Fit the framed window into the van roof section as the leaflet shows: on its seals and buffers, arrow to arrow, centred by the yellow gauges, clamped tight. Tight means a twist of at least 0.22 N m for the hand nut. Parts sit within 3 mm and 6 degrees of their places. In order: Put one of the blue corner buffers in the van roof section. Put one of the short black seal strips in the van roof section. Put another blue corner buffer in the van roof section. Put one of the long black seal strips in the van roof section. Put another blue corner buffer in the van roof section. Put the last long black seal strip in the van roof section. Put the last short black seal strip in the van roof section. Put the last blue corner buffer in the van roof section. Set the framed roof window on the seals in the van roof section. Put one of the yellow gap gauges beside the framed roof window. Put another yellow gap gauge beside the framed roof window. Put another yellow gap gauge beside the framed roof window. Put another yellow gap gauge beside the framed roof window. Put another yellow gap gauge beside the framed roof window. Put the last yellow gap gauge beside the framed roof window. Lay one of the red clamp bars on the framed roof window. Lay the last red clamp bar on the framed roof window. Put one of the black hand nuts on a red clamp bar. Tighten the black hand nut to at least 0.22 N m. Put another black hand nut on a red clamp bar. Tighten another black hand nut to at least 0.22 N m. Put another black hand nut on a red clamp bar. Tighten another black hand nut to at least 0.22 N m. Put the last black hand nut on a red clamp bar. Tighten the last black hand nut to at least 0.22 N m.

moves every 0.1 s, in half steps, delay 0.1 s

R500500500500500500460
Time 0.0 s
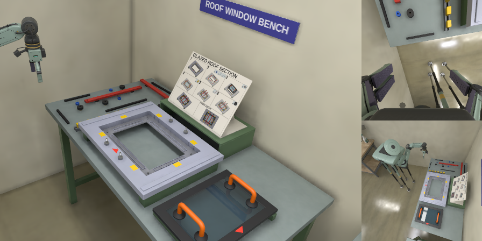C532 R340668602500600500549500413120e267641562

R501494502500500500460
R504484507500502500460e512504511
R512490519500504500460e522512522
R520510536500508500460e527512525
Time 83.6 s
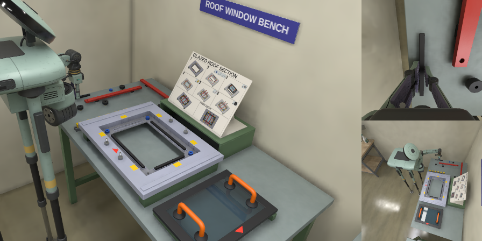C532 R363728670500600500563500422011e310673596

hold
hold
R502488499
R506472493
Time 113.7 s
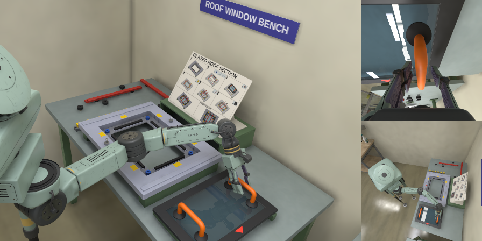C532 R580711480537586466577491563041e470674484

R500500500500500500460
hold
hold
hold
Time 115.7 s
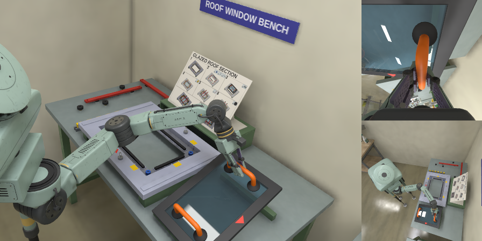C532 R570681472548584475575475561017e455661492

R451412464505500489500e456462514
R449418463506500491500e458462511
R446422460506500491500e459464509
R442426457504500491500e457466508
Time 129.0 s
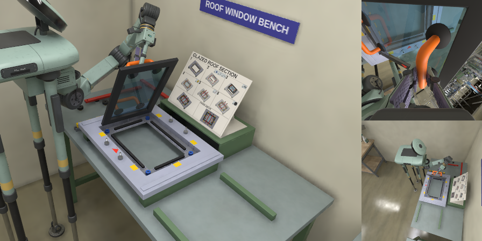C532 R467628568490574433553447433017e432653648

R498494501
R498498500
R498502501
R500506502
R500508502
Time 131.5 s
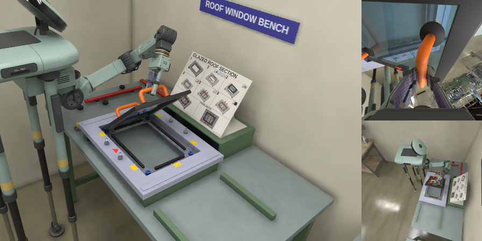C532 R485650543481581444559464428017e449653632

R535554455507498504500
R530550462507498504500
R524546469507500504500
R522544470505500503500
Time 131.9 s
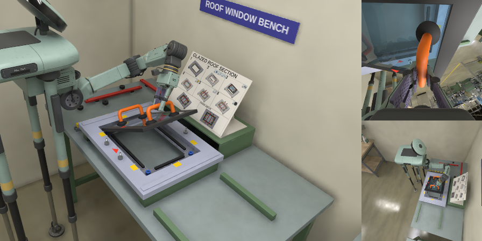C532 R494663533476583450561473425017e456655624

R518542476505500503500e512510482
R515536479504500501500e510508486
R512530484504500501500e507508489
R509526488504498501500
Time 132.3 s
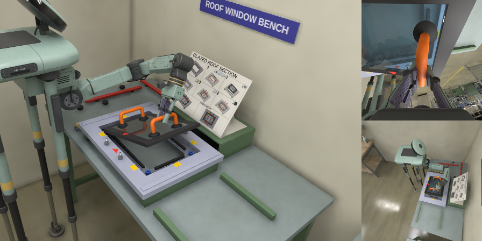C532 R497672528474584453561477424017e460657619

R507520489504500501500
R504514491502500500500
R503508497
R502504499
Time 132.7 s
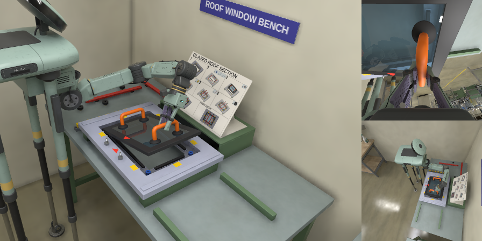C532 R499677526472585456562481424017e461659617

hold
hold
hold
R498500501500500500500
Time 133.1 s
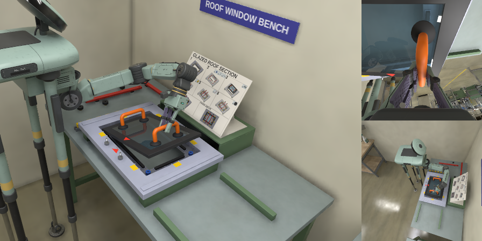C532 R500678526472585456562481424017e461659616

R498510500502500500500
R498526500504502501500
R498538500503502503500
R500544500503502503500
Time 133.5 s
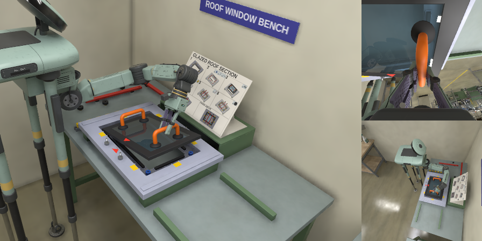C532 R500683525470586458562484423017e463662615

R500540498503500503500e502514500
R500536498503500503500e502510499
R502530499501500502500e502512499
R505524497501500502500
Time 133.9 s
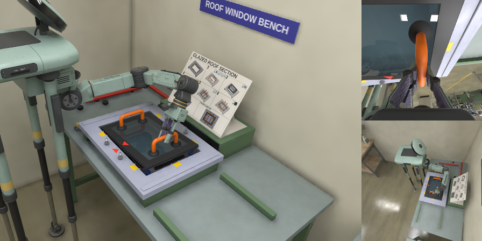C532 R500693525467586461562489422017e464665614

R505518497
R503512497500502500500
R500510498
R500504500
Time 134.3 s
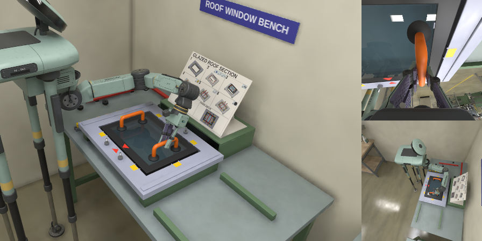C532 R501698524466587463562491422017e464667613

hold
hold
R502496500500500502500
hold
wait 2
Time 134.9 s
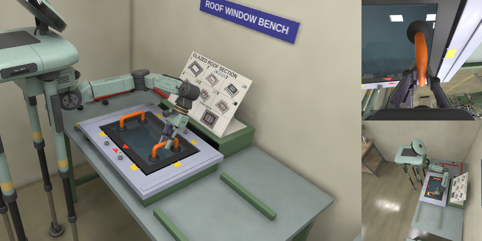C532 R501698524466586463562491422017e464667613

R500494500
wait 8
R498500500500500500524
R498504500499500498500
R498510500
hold
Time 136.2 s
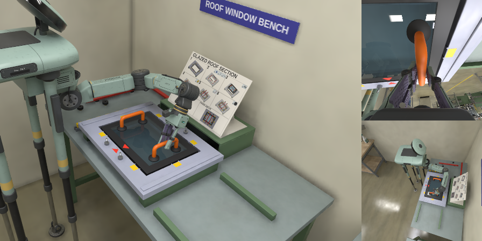C532 R501698523467587462562489422028e464668614

hold
R500500500
R500494500
R500482500
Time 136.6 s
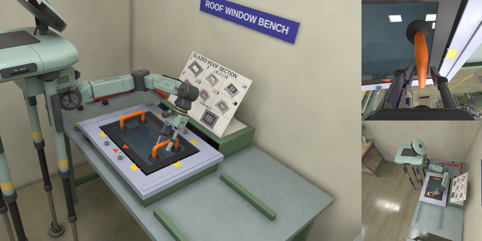C532 R501698523467587462562490422041e464668614

R500464500
R498440501
R493430511502502499496
R484442531e486460515
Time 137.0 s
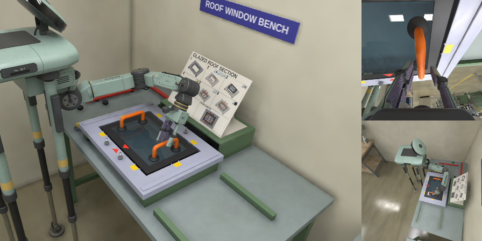C532 R500687524467587463562490422041e464662612

R473460553505500497500e473472543
R461478575506500493500e461484567
R454488588508500494500
R450492597508500494500
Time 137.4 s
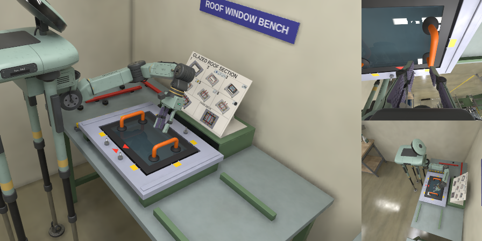C532 R492681539471590467561490422037e456657625

R450494597508502494500
R453496594510502494500e434482571
R452496596510500494500e420462569
R451496595510500494500e419474565
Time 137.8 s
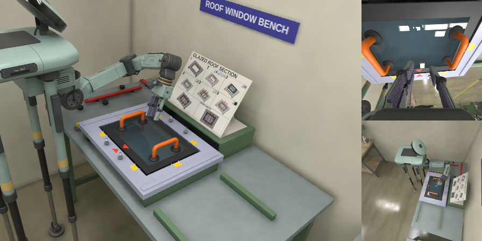C532 R483680558476593472561491421037e440654642

R450498597510502494500e420490559
R453500594510502494500e409478552
R453502594510500494500e404478549
R451504595510500494500e407496546
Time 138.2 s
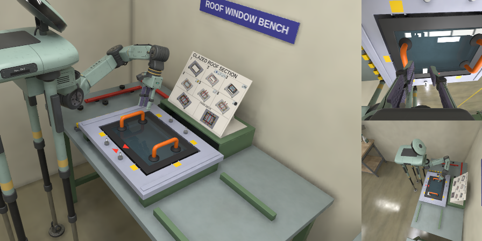C532 R472679578481596478560493421037e420650654

R451510595508502494500e396490539
R453520594507502496500e394492532
R454526590510500494500e399500525
R454534590510500494500e393500520
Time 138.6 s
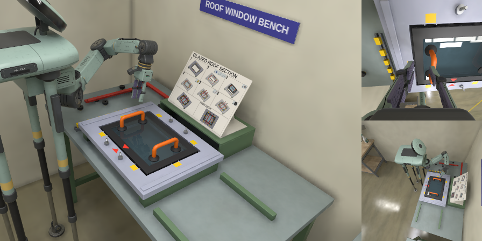C532 R461683599486598483560495420037e397650662

R454538590510502494500e390498511
R454542588508502494500e390498503
R457540584508500494500e401512501
R457542586510500494500e399504492
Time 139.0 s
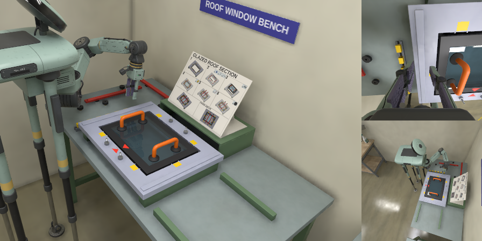C532 R449692621492599490559497419037e373651663

R457542584510500494500e409506486
R457542584508500494500e416526488
R458542582508500494500e422540490
R462538573507500496500e437536489
